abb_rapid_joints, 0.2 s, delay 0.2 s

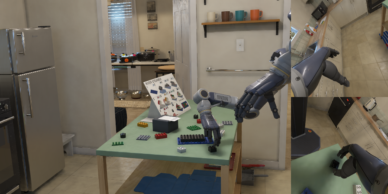R joints 58 47 -65 88 82 -102 -79, 417 -217 848, 0 0 -100, -20 98 0, 46, tips 15 16 124, 24 77 125, 6 77 126, -10 40 66, -21 39 59. L joints 84 89 -48 105 87 -96 19, 413 377 1136, 0 0 -100, -100 0 0, 96, tips 15 12 123, 21 -106 124, 4 -106 125, -13 -107 122, -28 -104 102. Torso joints 549. Base. Camera 777 1395 1426, -2 -98 -20, -100 3 -5
T_ROB_R: MoveAbsJ [58.3,47.0,-65.4,87.6,81.7,-101.9,-79.5], vmax, fine, tool0;
T_ROB_R: g_MoveTo 45.9;
T_ROB_R: Set_thumb [15.3,16.1,124.4];
T_ROB_R: Set_index [23.7,77.0,125.5];
T_ROB_R: Set_middle [6.4,76.9,125.5];
T_ROB_R: Set_ring [-9.9,40.4,66.1];
T_ROB_R: Set_little [-21.2,38.9,59.4];
T_ROB_L: MoveAbsJ [83.7,89.2,-47.9,105.1,87.1,-96.3,19.3], vmax, fine, tool0;
T_ROB_L: g_MoveTo 96.0;
T_ROB_L: Set_thumb [15.1,12.0,123.1];
T_ROB_L: Set_index [21.1,-105.7,124.2];
T_ROB_L: Set_middle [4.0,-106.2,125.3];
T_ROB_L: Set_ring [-12.5,-106.9,121.5];
T_ROB_L: Set_little [-28.1,-104.4,102.2];
Set_torso [549.3];
Set_base [0.0,0.0,0.0];

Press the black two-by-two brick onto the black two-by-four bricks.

T_ROB_R: MoveAbsJ [58.2,45.3,-66.7,84.9,79.7,-100.5,-83.4], vmax, fine, tool0;
T_ROB_R: g_MoveTo 37.4;
T_ROB_R: Set_thumb [15.3,21.1,123.9];
T_ROB_R: Set_index [23.6,71.8,125.5];
T_ROB_R: Set_middle [6.4,71.7,125.4];
T_ROB_R: Set_ring [-9.9,39.5,66.2];
T_ROB_R: Set_little [-21.2,39.2,59.1];
Set_base [0.1,0.1,0.0];
